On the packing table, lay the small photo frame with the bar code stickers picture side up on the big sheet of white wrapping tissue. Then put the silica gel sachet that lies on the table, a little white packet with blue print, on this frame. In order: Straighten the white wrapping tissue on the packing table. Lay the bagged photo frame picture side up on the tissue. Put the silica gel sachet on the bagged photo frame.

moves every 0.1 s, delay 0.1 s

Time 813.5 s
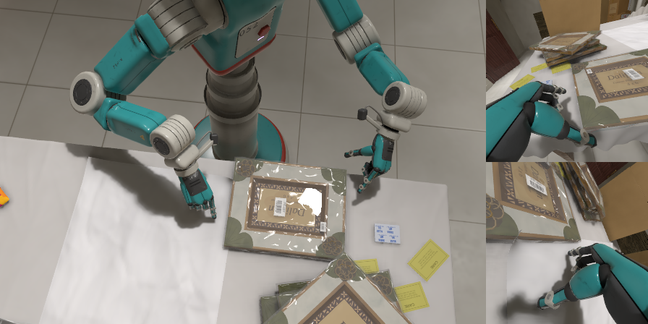C567 R479709316501600499547499412047t510492581i510569582m504529549r493526544l486526540e427687363 L552704328438577485478501598047t510508581i510431582m504471550r493474544l486475540e558693400

R500507501
R500505501
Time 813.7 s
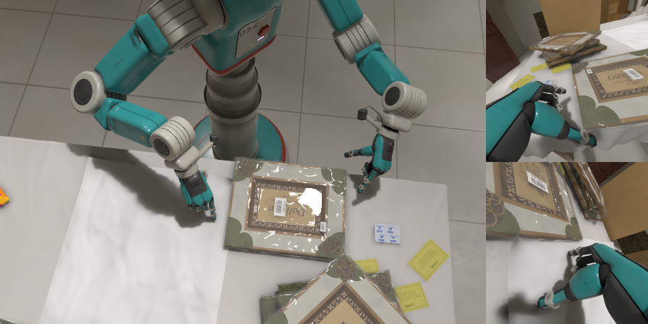C567 R479711316501600499547499412047t510492581i510569582m504529549r493526544l486526540e427687363 L552704328438577485478501598047t510508581i510431582m504471550r493474544l486475540e558693400

R499503502
R496502502
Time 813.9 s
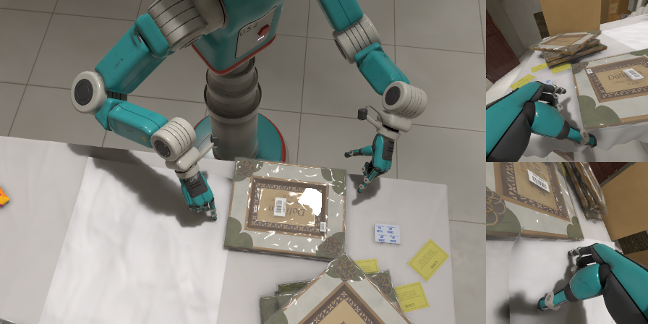C567 R479711316500600499547499412048t509492581i510569582m504529549r493526544l486526540e427687363 L552704328438577485478502598047t510508581i510431582m504471550r493474544l486475540e558693400

R494502502
R491502502
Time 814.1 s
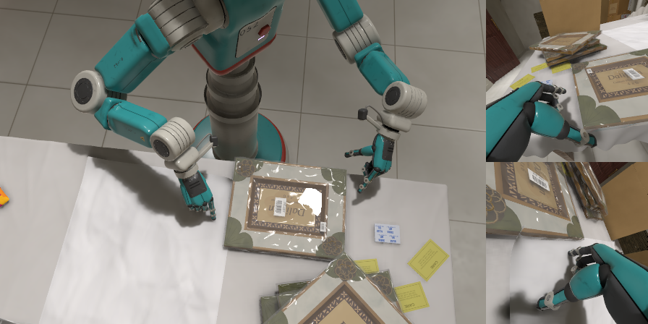C567 R478711316500600499547499412048t511491581i510569582m504529549r493526544l486526540e427687363 L552704328438577485478501598047t510508581i510431582m504471550r493474544l486475540e558693400

R489502502
R489502502t498502500
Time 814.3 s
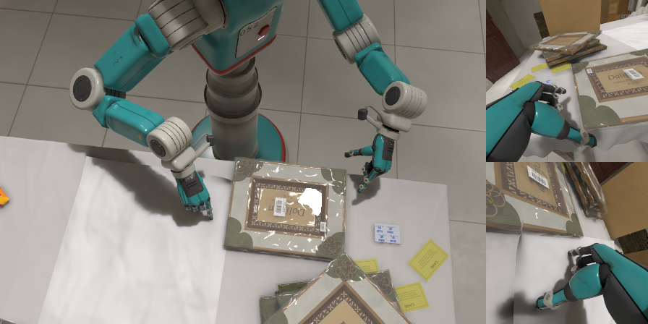C567 R477711316500600499547499412048t512491581i510569582m504529549r493526544l486526540e427687365 L552704328438577485478502598047t510508581i510431582m504471550r493474544l486475540e558693400

R490502502
R493502502
